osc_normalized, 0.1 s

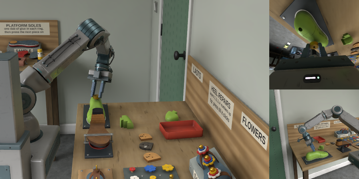R 475 -253 100, -44 16 -88, -35 -94 0, 30. Base. Camera -1253 -422 709, 95 -1 -32, 0 -100 2

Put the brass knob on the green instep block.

[0.000, 0.000, 0.000, 0.000, 0.000, 0.000, 0.69, 0.000, 0.000, 0.000]
